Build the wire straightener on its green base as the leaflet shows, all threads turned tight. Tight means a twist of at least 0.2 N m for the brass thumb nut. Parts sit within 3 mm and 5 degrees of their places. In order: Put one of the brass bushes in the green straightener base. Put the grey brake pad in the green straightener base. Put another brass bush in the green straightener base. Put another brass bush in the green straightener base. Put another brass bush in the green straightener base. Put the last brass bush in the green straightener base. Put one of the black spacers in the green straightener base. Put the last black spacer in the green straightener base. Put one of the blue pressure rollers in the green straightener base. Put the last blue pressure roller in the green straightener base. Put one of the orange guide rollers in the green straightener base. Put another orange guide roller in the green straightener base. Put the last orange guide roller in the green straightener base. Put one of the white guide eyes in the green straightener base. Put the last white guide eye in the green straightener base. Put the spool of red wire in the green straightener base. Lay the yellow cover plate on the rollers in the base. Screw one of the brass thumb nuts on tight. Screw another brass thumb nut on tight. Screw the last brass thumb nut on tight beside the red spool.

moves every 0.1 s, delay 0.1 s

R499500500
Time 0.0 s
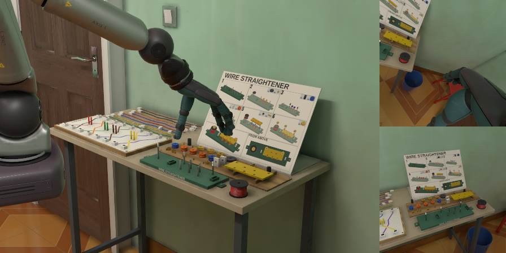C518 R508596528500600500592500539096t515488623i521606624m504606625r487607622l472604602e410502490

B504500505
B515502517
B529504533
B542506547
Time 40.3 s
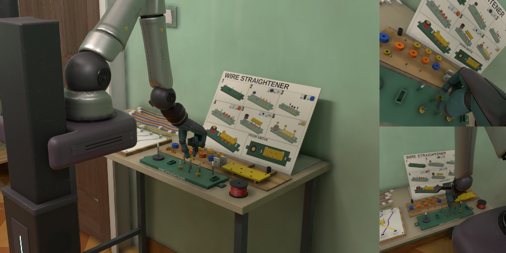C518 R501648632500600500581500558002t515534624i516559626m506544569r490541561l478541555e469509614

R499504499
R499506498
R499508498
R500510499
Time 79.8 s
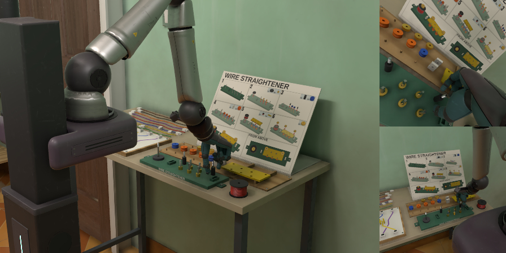C518 R519654620500600500570500572020t515522625i515571625m507543573r490541566l479539559e489516604

R500480503500499500500
R500479511500495500500
R501483524500490500500
R501488538500484500500
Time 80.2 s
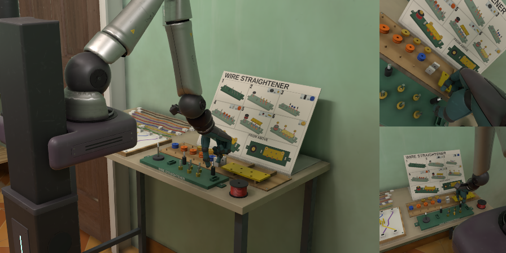C518 R519649622500600500567500574020t515522625i515571625m507543574r490541566l478539560e485510601

R501493549500480500500
R501498555500477500500
R501502557501476500500
R501506557501476500500
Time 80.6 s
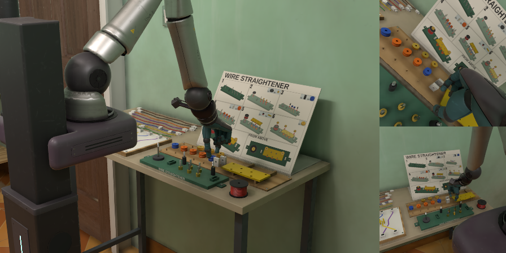C518 R519647637500600499550500587020t515522625i515571625m507543574r490541566l478539560e488511599

R502508551501478500500
R502510542501482500500e524522496
R501509528501488500500e518518498
R500506516
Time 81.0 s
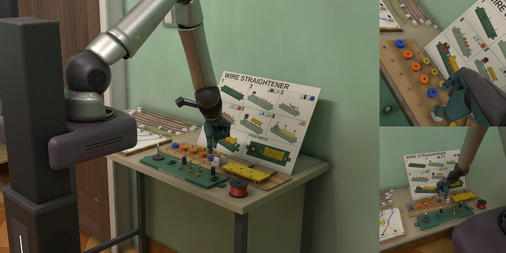C518 R519650653500600500529500596020t515522625i515571625m507543574r490541566l478539560e495517598

R500503506500497500500
hold
hold
hold
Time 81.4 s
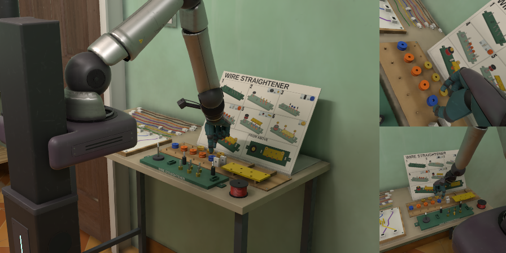C518 R519651656500600500525500597020t515522625i515571625m507543574r490541566l478539560e497519597

R499499500
R499502499
R498509499
R498515499
R498518499
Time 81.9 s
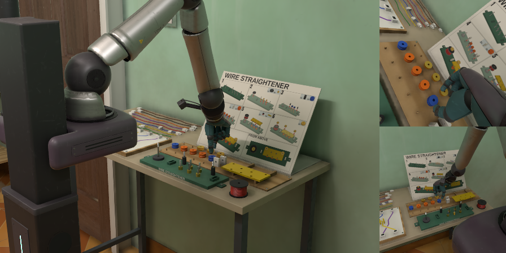C518 R519652656500600500525500597020t515522625i515571625m507543574r490541566l478539560e497520599

R499516499
R499514499
R500510499
hold
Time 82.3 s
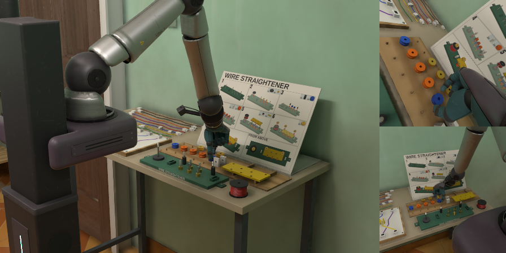C518 R519658656500600500525500597020t515522625i515571625m507543574r490541566l478539560e497524602

hold
hold
hold
Rt500507499i500496500
hold
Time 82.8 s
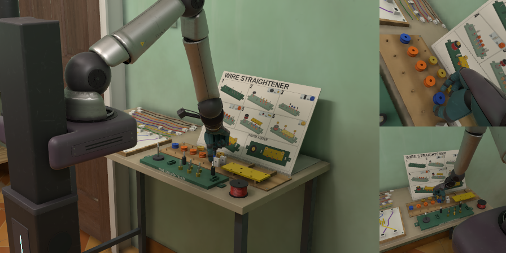C518 R519659656500600500525500597018t515524625i515570625m507543574r490541566l478539560e497525603

Rt500506500i500495500
Rt500499500i500495500
Ri500495500
Rt500503499i500498499
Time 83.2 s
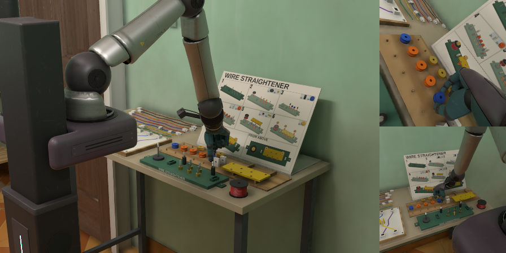C518 R519659656500600500525500597013t515526625i515565626m507543574r490541566l478539560e497525603

Rt501509498i501496498m500500498r500500499l501500499
Rt501511498i501496499m500500497r500500497l501500497
R500497499t501508499i501495499m500500497
R500493499m500500497r500500497l501500497
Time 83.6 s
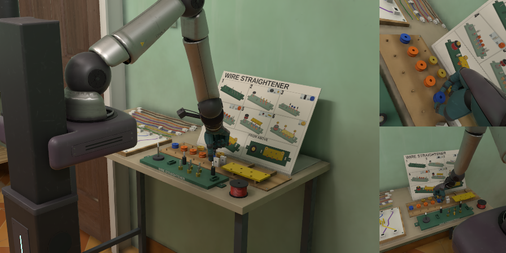C518 R519659656500600500525500597011t515529624i516566625m507544571r490541563l479539557e497525603

R497487496501502500500i500493498m500500497r500500497l501501497
R492481490501506500500m500500497
R485478482500511500500m500500497r500501497l500501498
R478478474500516500500
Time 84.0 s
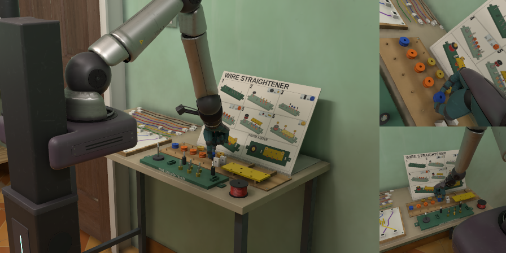C518 R517654653500600500530500595011t515528625i515565625m507544567r490541560l479540554e494520603

R474480467500520500500t500507498i501494499m500500497r500501498l500501498
R472483464500522500500
R472486462500523500500
R472489462499524499500
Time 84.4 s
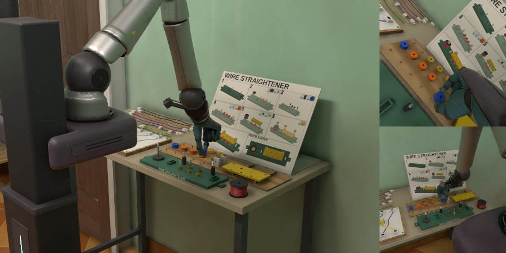C518 R507648642499600501553500585010t515529624i515566625m507544565r490542558l479541552e480511607

R474494464499522499500
R478499470499519499500
R485502478500513500500
R492502487
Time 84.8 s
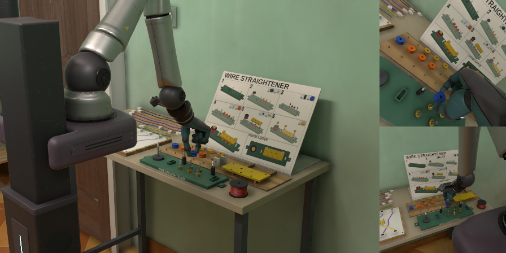C518 R501647633500600500568500574010t515529624i515566625m507544565r490542558l479541552e471509612

R497501493500503500500
hold
hold
hold
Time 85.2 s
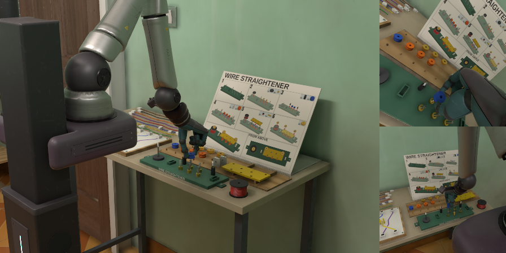C518 R501648632500600500570500572010t515529624i515566625m507544565r490542558l479541552e470510613

R499500499
R499502498
R499504498
R499507498
R500509499
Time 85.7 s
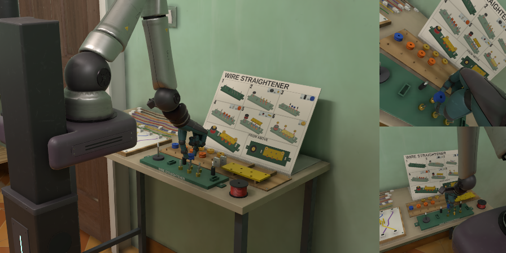C518 R500649632500600500570500572010t515529624i515566625m507544565r490542558l479541552e471511614

R500512499
R500514499
R500515499
R500511499
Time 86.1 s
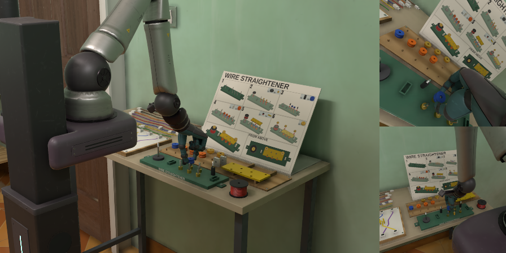C518 R500653632500600500570500572010t515529624i515566626m507544565r490542558l479541552e473515617

hold
hold
hold
hold
Rt500504499i501494498m500501500r500501499
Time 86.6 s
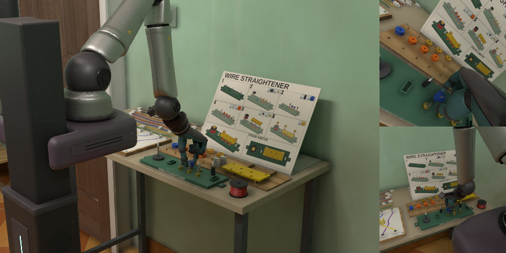C518 R500655632500600500570500572010t515529624i515566626m507544565r490542558l479541552e474517618

Rt500501500i500498500m500501500r500500499
Rt500499500i500501500m500499500r500499500
Rt500497500i500504500m500499500r500500501
Rt500496500i500505500
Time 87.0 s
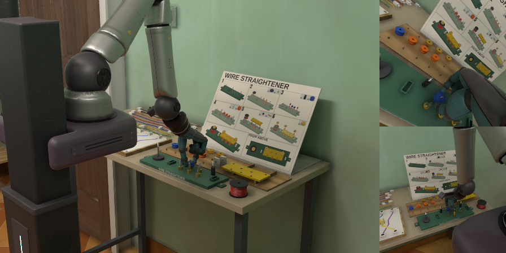C518 R500655632500600500570500572013t515527624i515568626m507543565r490541558l479541552e474517618

hold
Rt500497500m500500504r500499503l500499503
Rm499500506r500498504
R500499499m499500506r500498504
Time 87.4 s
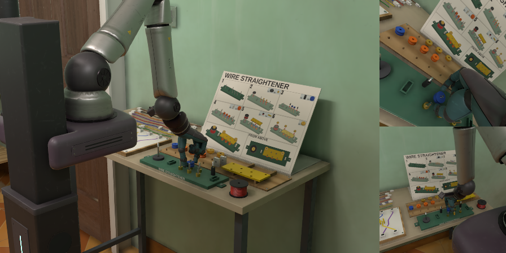C518 R500655632500600500570500572018t514524624i515571626m507543567r490541560l479540554e474517618

R500495499m500500505r500499503l500500502
R500490500i500499500m500500502
R499483503m500500502r500500502l500500502
R497478510m500500502r500500502
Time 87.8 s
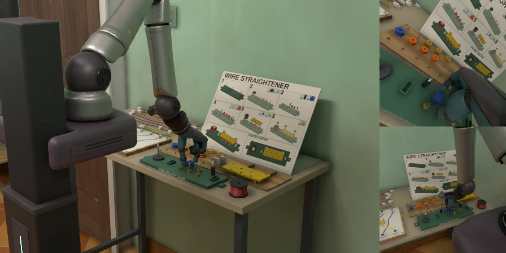C518 R500652632500600500570500572019t514523624i515571626m506543572r490540564l478540557e472514616

R493476525l500500502
R490478540m500501501r500501501e462482502
R487483553e457490511
R485489560l501499501e457499517
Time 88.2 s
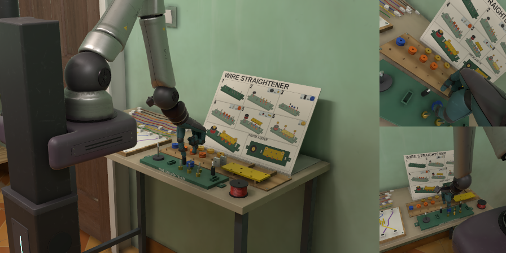C518 R498646642500600500570500572019t514523624i515571626m506543574r490540566l478540558e462509616

R483495564e459506521
R483500565
R483504565
R483506564
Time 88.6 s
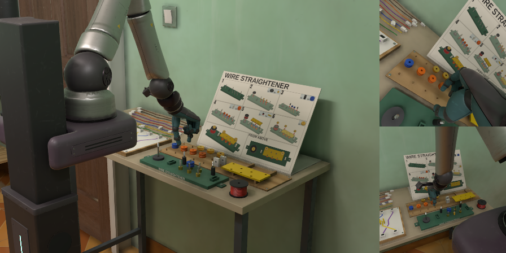C518 R493645661500600500570500572019t514523624i515571626m506544574r490540566l479539559e450511623

R483509563
R485511559
R487512548
R490511535
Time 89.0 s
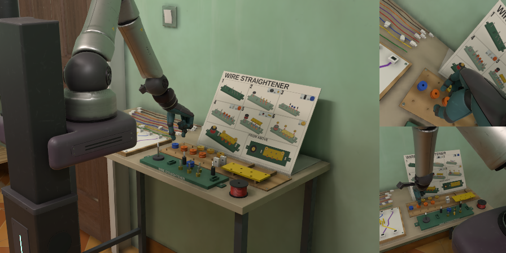C518 R488648680500600500570500572019t514523624i515571626m506544574r490540566l479539559e439520631

R494508520
hold
hold
hold
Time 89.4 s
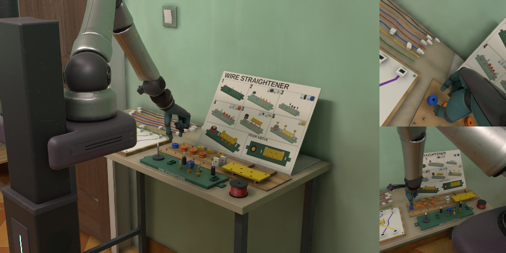C518 R486651688500600500570500572019t514523624i515571626m506544574r490540566l479539559e436524633

hold
R500505499
R500511499
R500516499
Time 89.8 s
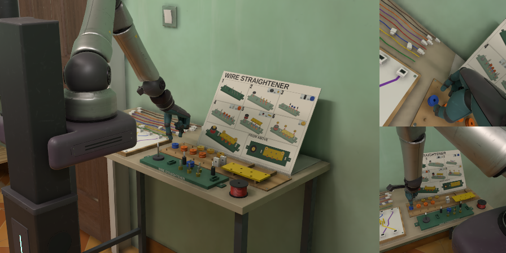C518 R486652688500600500570500572019t514523624i515571626m506544574r490540566l479539559e436525634

R500517499
R500516498
R500513498
hold
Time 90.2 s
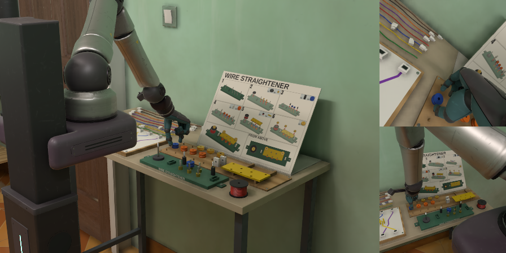C518 R486658688500600500570500572019t514523624i515571626m506544574r490540566l479539559e437529636

hold
hold
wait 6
Rt501505500i500494500
hold
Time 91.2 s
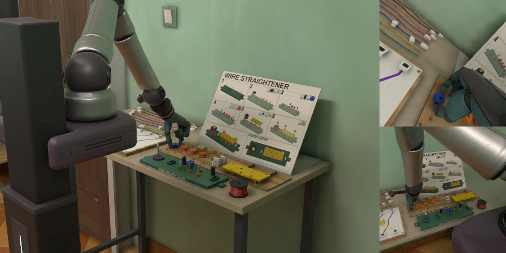C518 R486659688500600500570500572019t514523624i515571626m506544574r490540566l479539559e437530637

Ri500493500
Rt500504500i500493500
Rt500502500i500496499
Rt500507498i501493497m500500498r500500498l500500498
